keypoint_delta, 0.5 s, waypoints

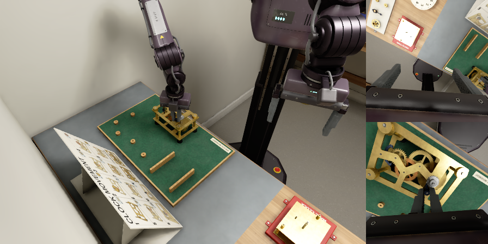R -38 694 705, 0 100 0, 98 0 -21, 11. L 257 404 391, 0 100 0, -92 0 38, 110. Base. Camera 811, -1 71 70, 100 2 0

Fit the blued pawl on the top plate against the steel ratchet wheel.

R501500500484500502513500496 L500500500
